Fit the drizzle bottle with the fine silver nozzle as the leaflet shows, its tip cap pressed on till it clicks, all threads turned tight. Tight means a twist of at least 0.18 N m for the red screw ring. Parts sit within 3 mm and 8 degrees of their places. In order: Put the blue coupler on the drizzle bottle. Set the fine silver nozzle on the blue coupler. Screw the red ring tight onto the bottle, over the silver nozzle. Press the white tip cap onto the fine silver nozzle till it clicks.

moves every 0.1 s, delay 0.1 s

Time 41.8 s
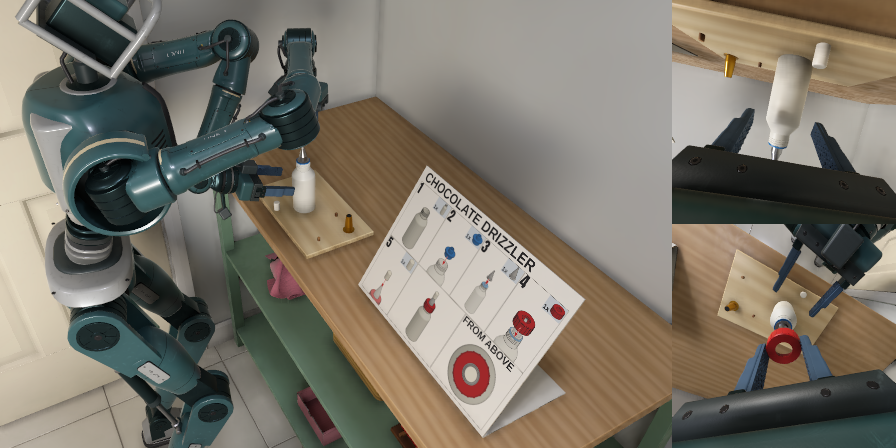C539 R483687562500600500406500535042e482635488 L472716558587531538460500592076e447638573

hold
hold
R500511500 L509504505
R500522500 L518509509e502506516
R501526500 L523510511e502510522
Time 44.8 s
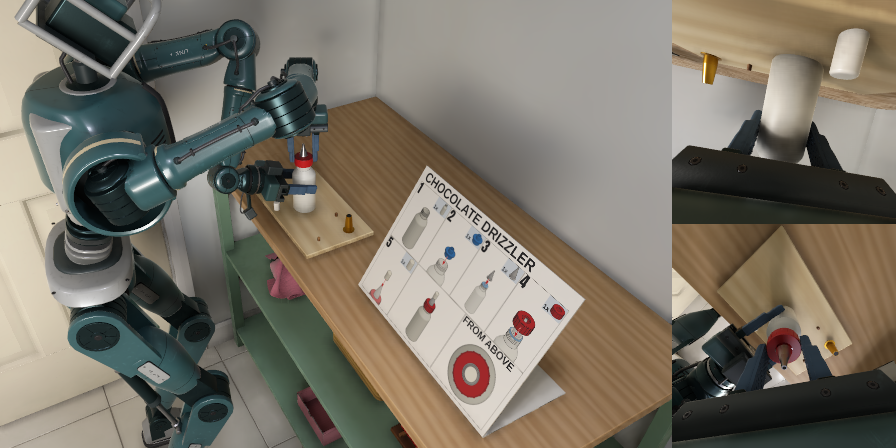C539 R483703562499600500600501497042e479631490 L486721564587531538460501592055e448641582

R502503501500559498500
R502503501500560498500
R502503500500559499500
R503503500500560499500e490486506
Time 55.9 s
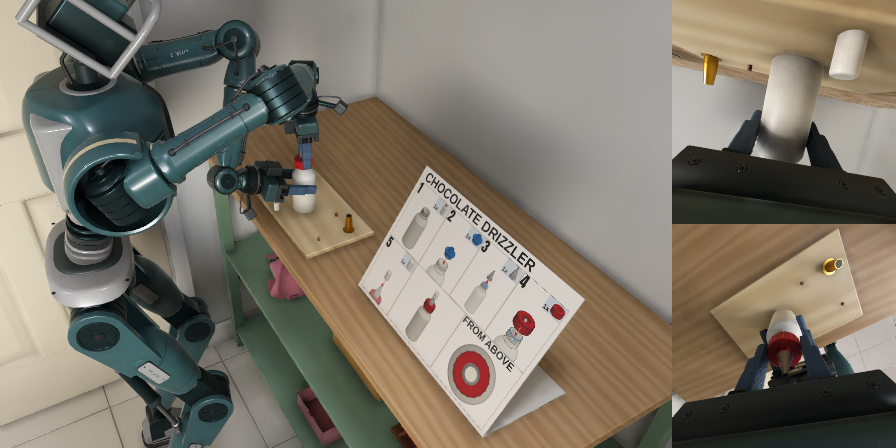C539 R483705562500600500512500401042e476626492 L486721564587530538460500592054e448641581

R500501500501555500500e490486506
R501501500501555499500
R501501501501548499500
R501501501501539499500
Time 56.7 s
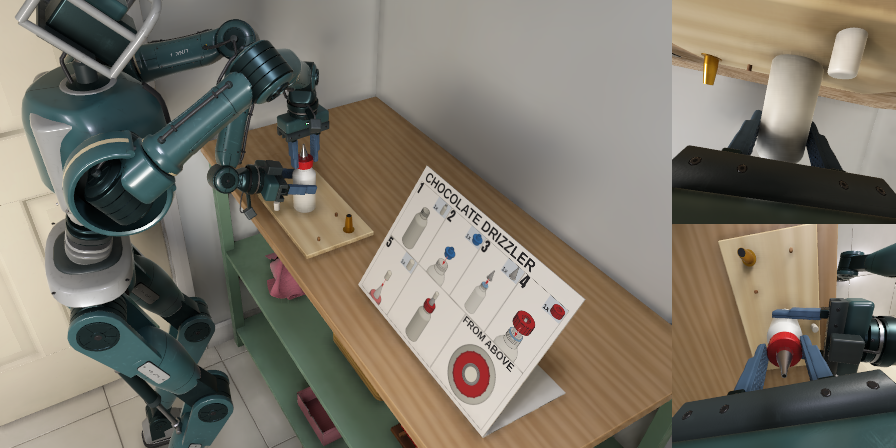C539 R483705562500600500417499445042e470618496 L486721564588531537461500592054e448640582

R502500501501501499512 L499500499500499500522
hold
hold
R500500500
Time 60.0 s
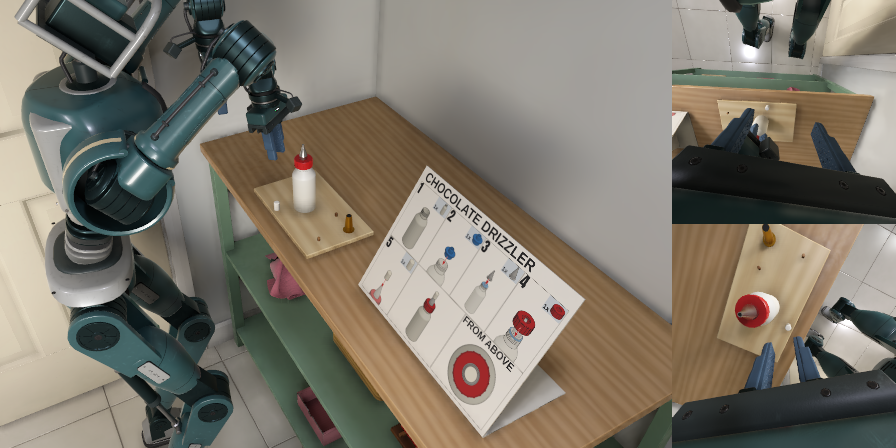C539 R467702560513599495463500407026e464611498 L436667561500600500467500594076e411620631

R500546500e509526515
R500539500e514529509 Le497497500
R500530500e514527504
R500518500e510519501
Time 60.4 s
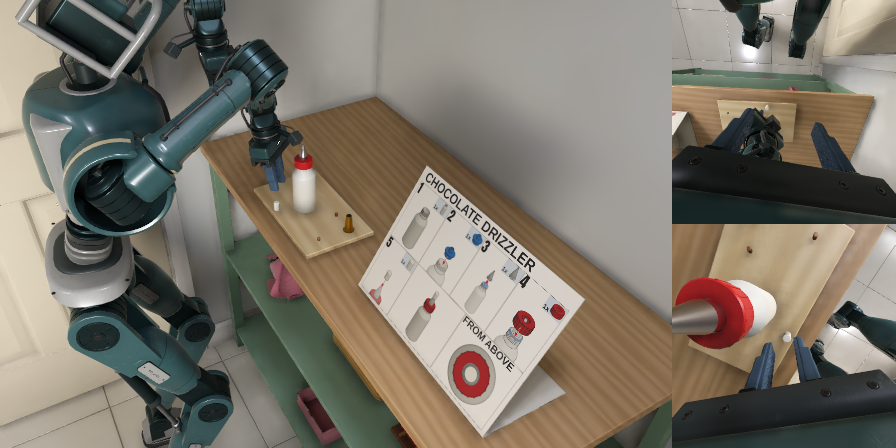C539 R467722560513599495465500406026e468622504 L437667561500600500467500594076e411619631

R499507500
hold
hold
hold
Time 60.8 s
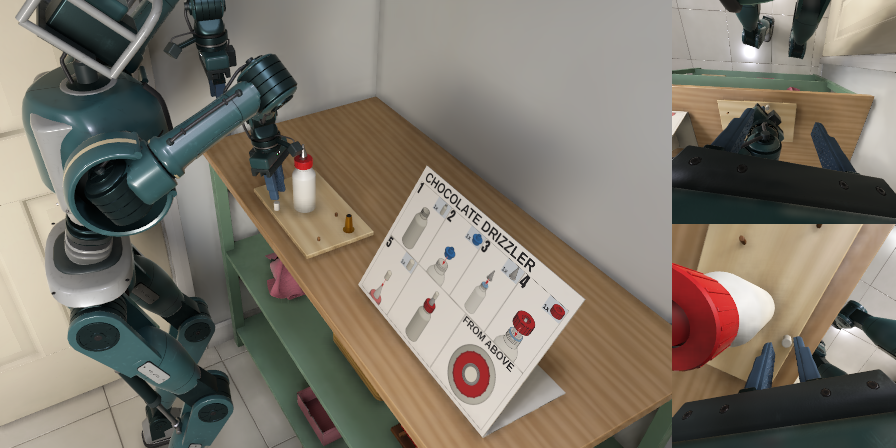C539 R466727560513599495465500406026e471627505 L437667561500600500467500594076e411619631

R499506499e504508500
R497512499e508516500
R497514500e506515501
R499512500
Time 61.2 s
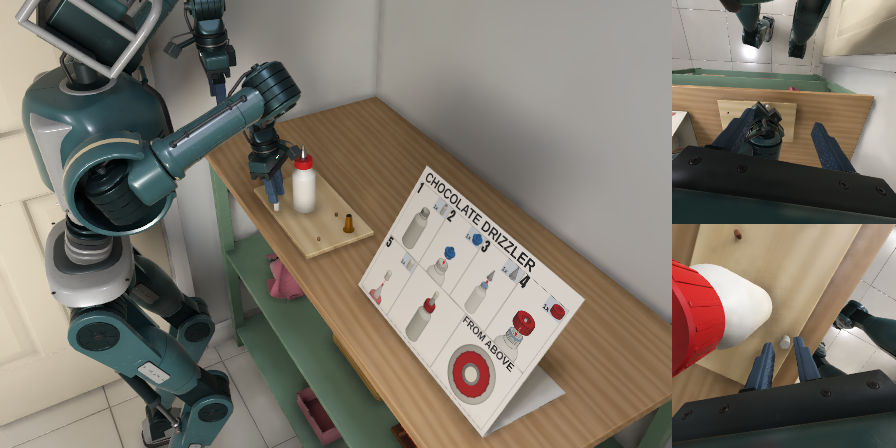C539 R466730560513599495465500406026e472630504 L437667561500600500467500594076e411619631

R500509500
R500507500
hold
hold
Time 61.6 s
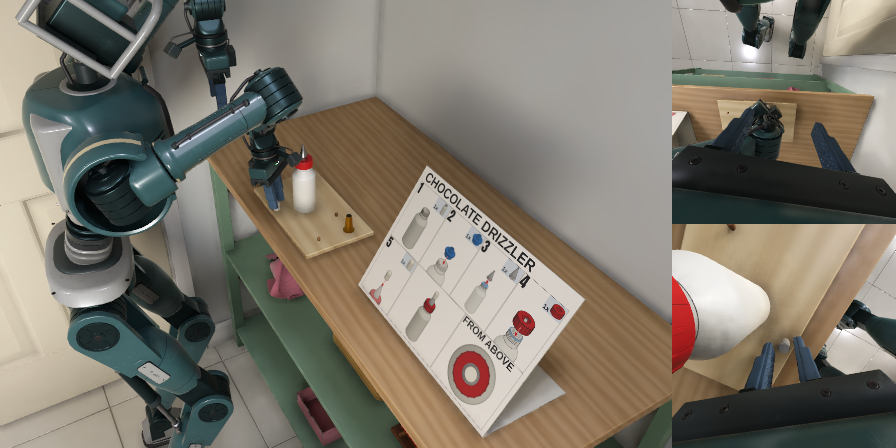C539 R466734560513599495465500407026e473634506 L437667561500600500467500594076e411619631

R500500500500500500474
hold
hold
hold
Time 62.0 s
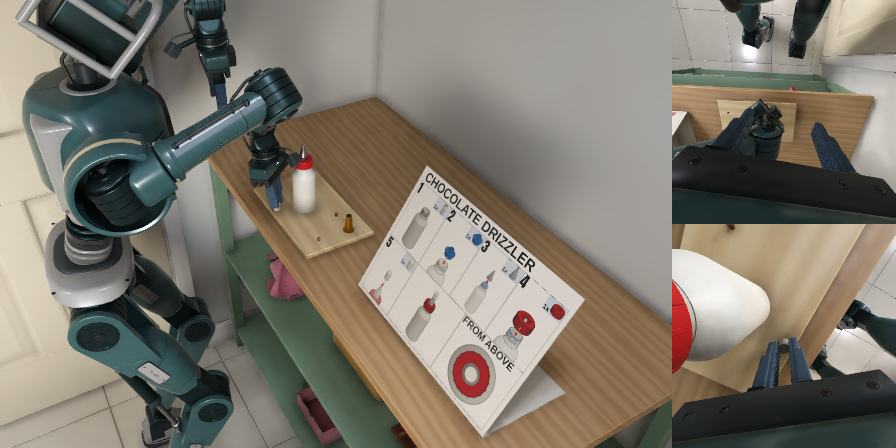C539 R466734560513599495464500407014e473634506 L437667561500600500467500594076e411619631

hold
hold
R500489500
R500477500
R500466500
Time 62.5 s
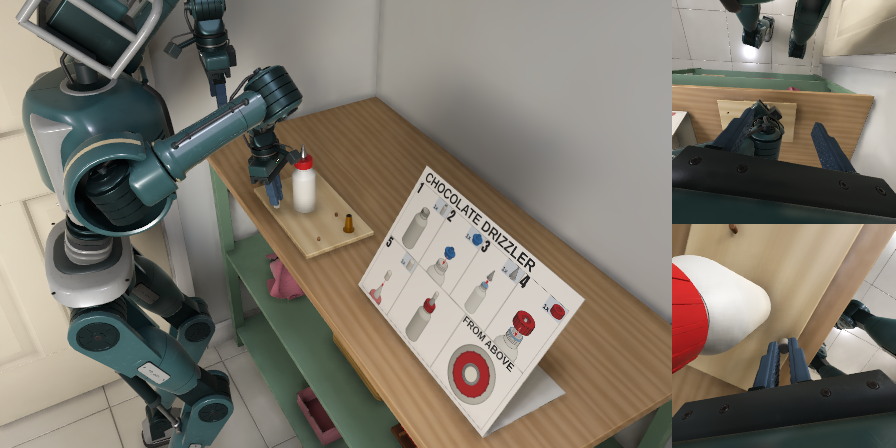C539 R466730560513599495464500407013e473633505 L437667561500600500467500594076e411619631

R500459500
R501455500
R502453501
R506453502
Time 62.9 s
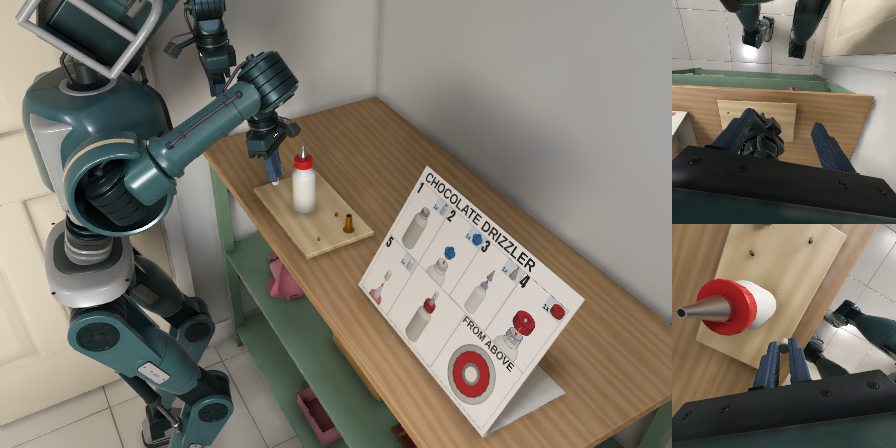C539 R466712560513599496465501406013e472623499 L437667561500600500467500594076e411619631

R511454503
R518457503
R523461504
R526469505
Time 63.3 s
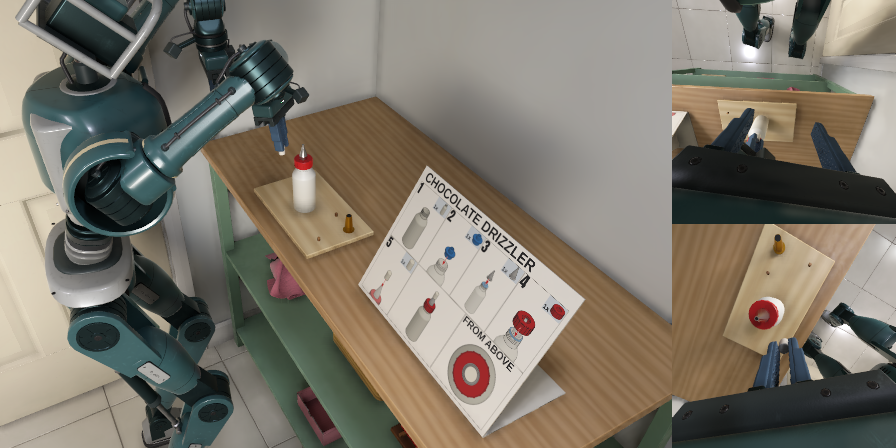C539 R472692561513599496465500406013e470616493 L437667561500600500467500594076e411619631

R526477505
R521491503
R514501501
R507504501
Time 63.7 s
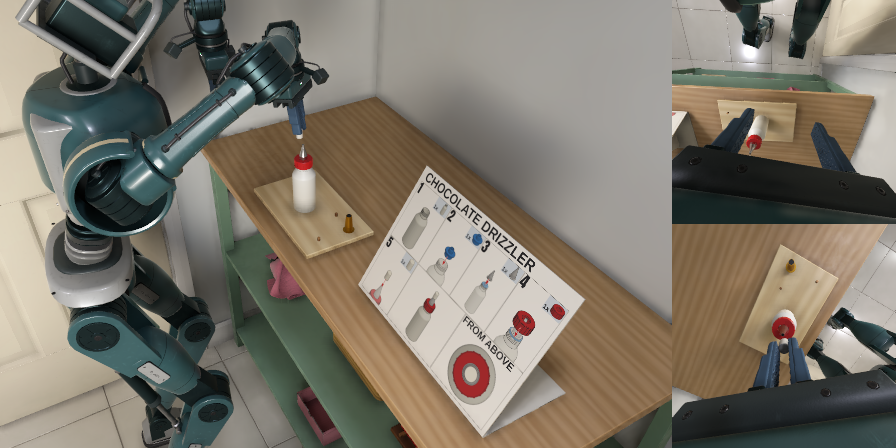C539 R482684562513599495465500406013e470616492 L437667561500600500467500594076e411619631

hold
hold
hold
hold
R500506499
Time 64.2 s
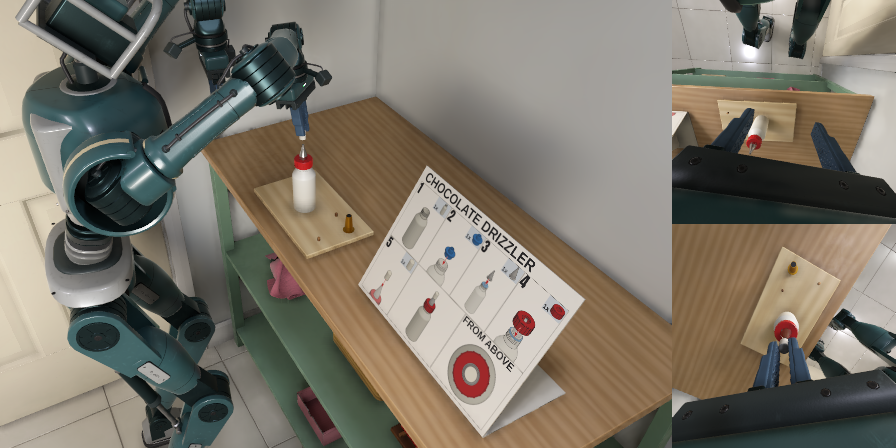C539 R483685563513599495465500406013e471617492 L437667561500600500467500594076e411619631

R500512498
R500513499
R500510500
R500508500
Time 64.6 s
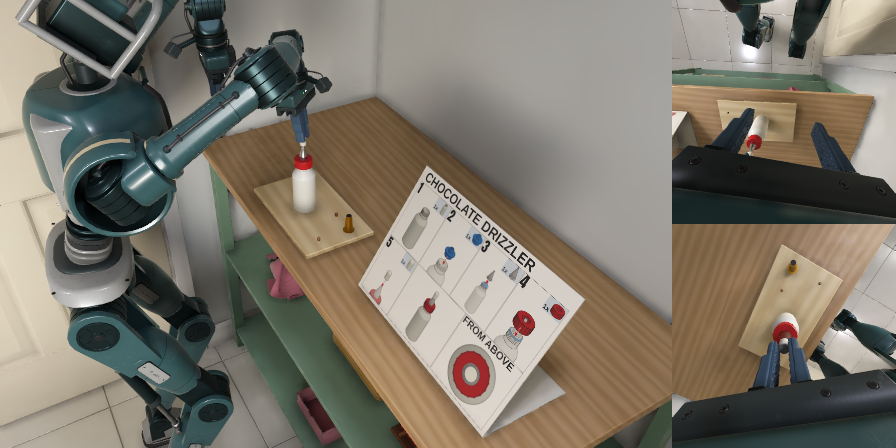C539 R483689562513599495465500406013e472618492 L437667561500600500467500594076e411619631

R500507500
R500507500
R500508499
R501512499
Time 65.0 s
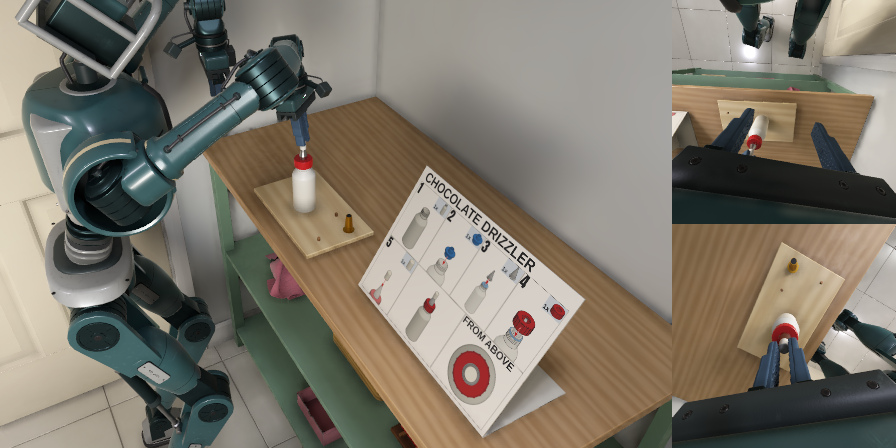C539 R483692562514599496465501406013e472619493 L436667560500600500467500594076e411619631

R501515499
R501517499
R501517499
hold
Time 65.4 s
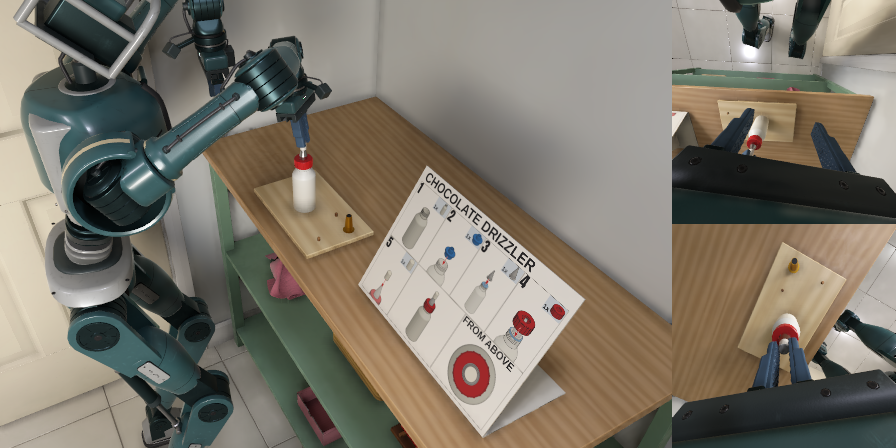C539 R483692562514599496464501407013e473620493 L436667560500600500467500594076e411619631

hold
R500511499
R500507499
R500503499
R499499500
R499496500
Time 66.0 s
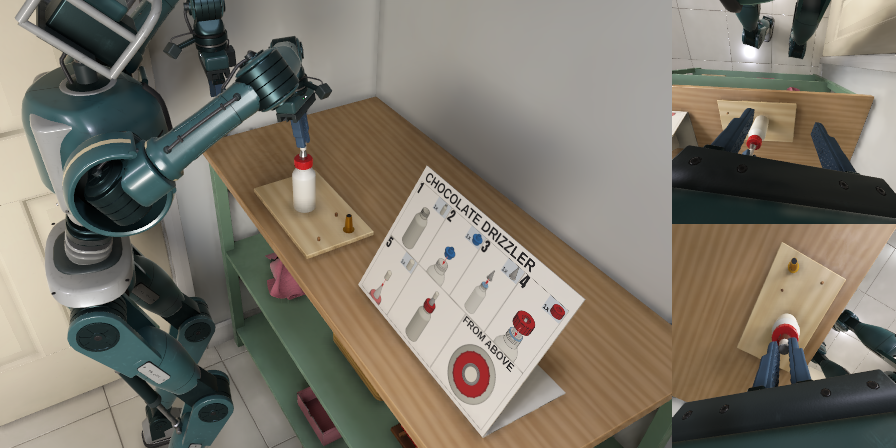C539 R483692562514599496465501406013e473620493 L436667561500600500467500594076e411619631

R500495500
R500496500
hold
hold
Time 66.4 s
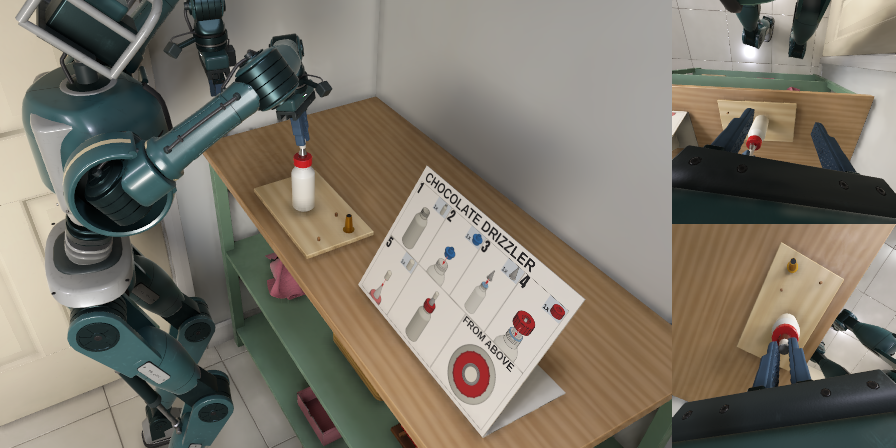C539 R482691562513599495465500406013e472619493 L437667561500600500467500594076e411619630

hold
R500502500
R500504500
R500504500
R500502500500500500521
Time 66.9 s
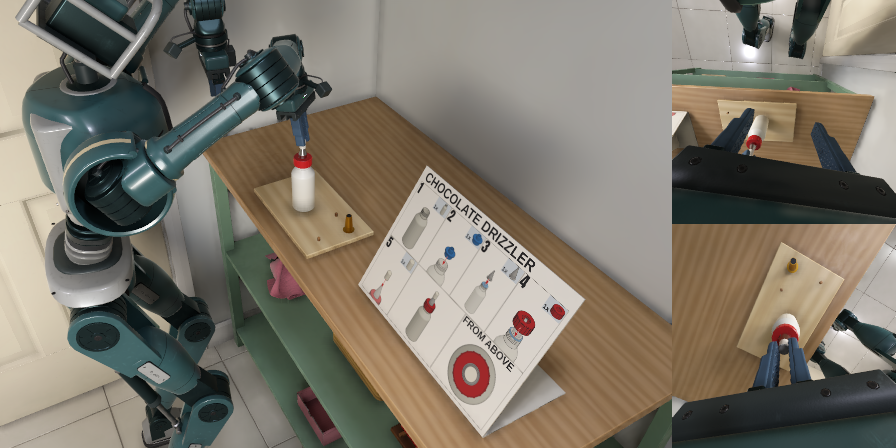C539 R483692562513599495465500406013e472619493 L437667561500600500467500594076e411619630

R500501500
hold
hold
hold
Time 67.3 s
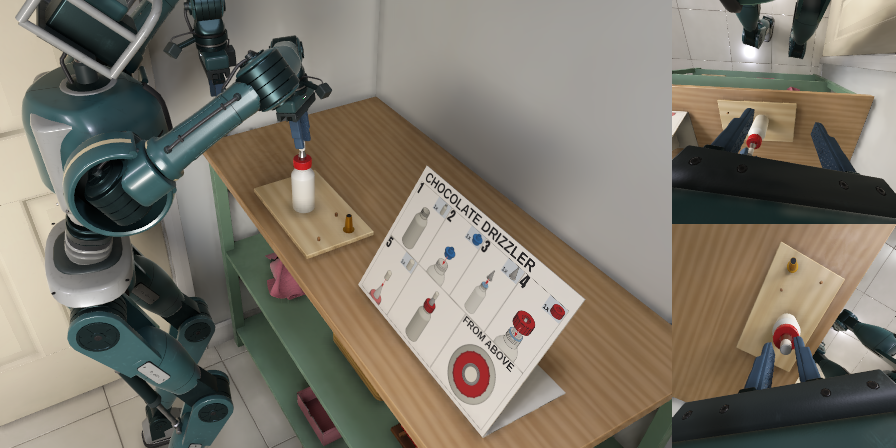C539 R483692562513599495465500406031e472619493 L437667561500600500467500594076e411619630

hold
R500498500
R500488500
R499476501
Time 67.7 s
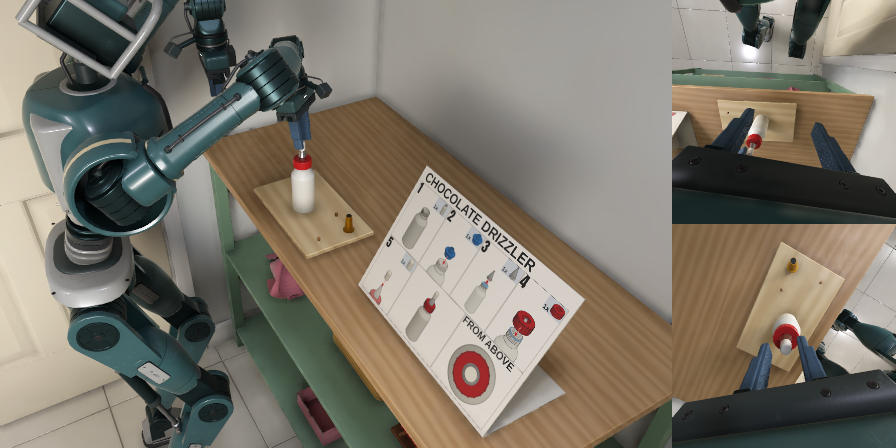C539 R483691562513599495465500406034e472619493 L437667561500600500467500594076e411619631

R497466501
R496462502
R497469501
R497478501
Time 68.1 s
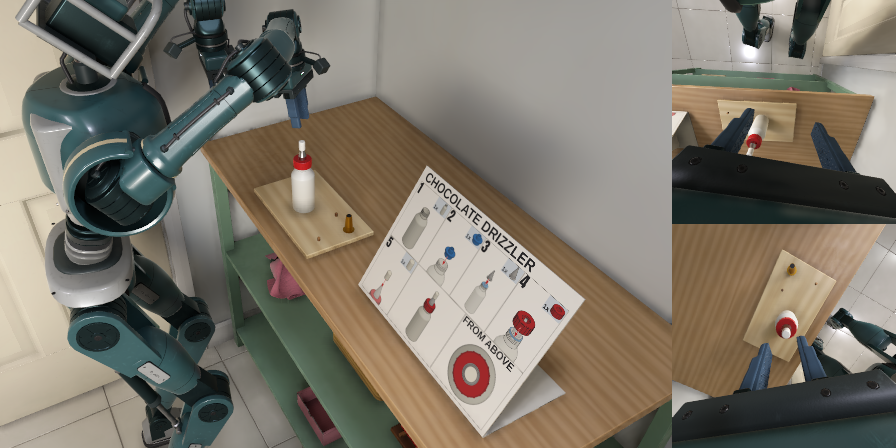C539 R481677563513599496465500406034e470614491 L437667561500600500467500594076e411619631

R499488501
hold
hold
hold
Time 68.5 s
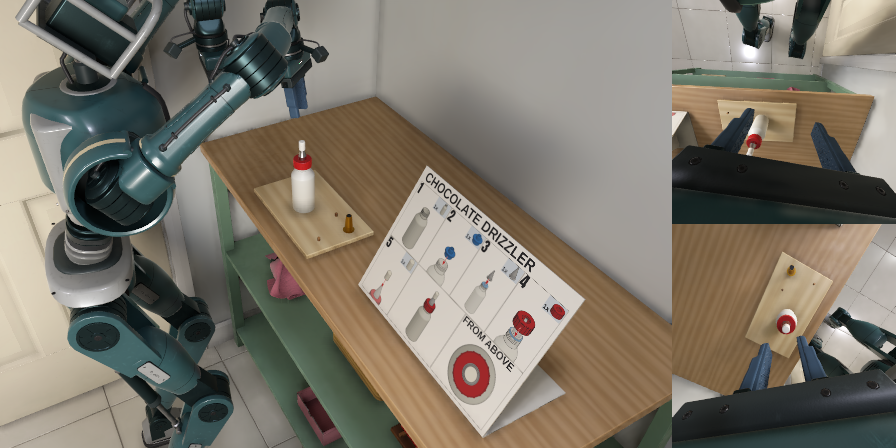C539 R481672563513599495465500406034e468612491 L437667561500600500467500594076e411619631

hold
hold
hold
hold
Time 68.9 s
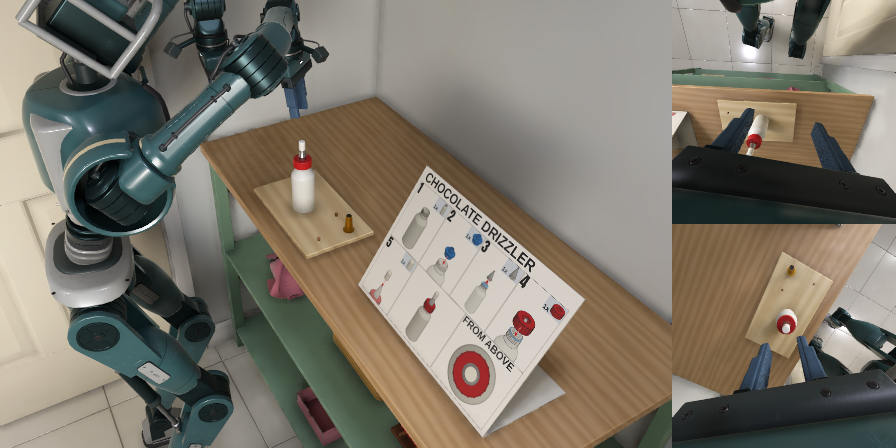C539 R481672563513599495465500406034e468612491 L437667561500600500467500594076e411619631

hold
hold
hold
hold
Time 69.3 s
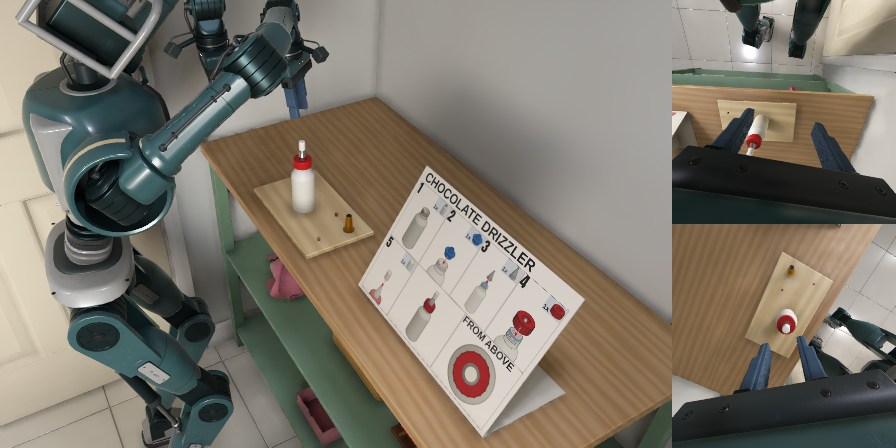C539 R481673563513599495465500406034e468613491 L437667561500600500467500594076e411619631

done
